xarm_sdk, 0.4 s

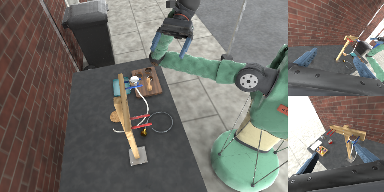R 417 -543 1380, 88 5 -47, 2 -100 -7, 110. L 787 -10 1385, 12 -96 -25, -97 -17 16, 110. Camera 889 -270 1787, -48 -43 -77, -57 82 -10
right.set_servo_cartesian([417.5, -543.2, 1380.3, -171.6, -61.9, -6.1])
right.set_gripper_position(850)
left.set_servo_cartesian([786.9, -10.2, 1384.8, 147.2, -72.9, -48.8])
left.set_gripper_position(850)

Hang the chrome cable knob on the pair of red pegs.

right.set_servo_cartesian([431.4, -558.5, 1375.3, -175.4, -57.1, -19.8])
left.set_servo_cartesian([786.7, -9.9, 1384.8, 147.2, -73.0, -48.8])
